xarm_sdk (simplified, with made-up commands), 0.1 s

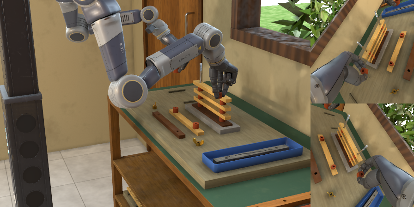R 495 -182 193, -2 -2 -100, 84 55 -2, 13, tips 15 33 124, 24 61 125, 6 60 125, -10 42 56, -22 42 50. L 505 176 193, -2 2 -100, -80 59 3, 13, tips 15 -32 124, 24 -61 125, 6 -58 125, -10 -42 56, -22 -41 51. Base. Camera -256 -1491 675, 35 88 -32, 93 -38 -2
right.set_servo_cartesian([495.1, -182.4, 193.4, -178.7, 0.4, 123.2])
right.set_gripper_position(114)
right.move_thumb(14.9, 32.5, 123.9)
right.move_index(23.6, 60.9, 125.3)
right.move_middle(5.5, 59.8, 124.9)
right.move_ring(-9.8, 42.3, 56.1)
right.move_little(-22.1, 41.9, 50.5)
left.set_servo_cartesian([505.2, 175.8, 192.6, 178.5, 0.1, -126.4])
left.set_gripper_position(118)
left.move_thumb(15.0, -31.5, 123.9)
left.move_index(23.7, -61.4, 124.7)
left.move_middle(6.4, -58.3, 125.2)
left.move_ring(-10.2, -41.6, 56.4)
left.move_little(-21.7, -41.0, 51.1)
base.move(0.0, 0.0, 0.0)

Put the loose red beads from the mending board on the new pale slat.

right.set_servo_cartesian([518.2, -152.3, 223.8, -178.6, 0.1, 123.3])
right.set_gripper_position(0)
right.move_thumb(16.0, 45.5, 119.8)
right.move_index(22.1, 52.7, 122.6)
right.move_middle(6.2, 54.2, 122.8)
right.move_ring(-9.8, 42.4, 56.0)
right.move_little(-21.6, 41.5, 51.2)
left.set_servo_cartesian([527.3, 144.1, 223.2, 178.5, -0.1, -126.5])
left.set_gripper_position(1)
left.move_thumb(15.2, -43.3, 120.0)
left.move_index(22.8, -56.3, 123.1)
left.move_middle(6.1, -52.0, 122.5)
left.move_ring(-10.3, -42.6, 55.9)
left.move_little(-21.5, -41.8, 51.2)
base.move(0.0, -0.1, 0.0)
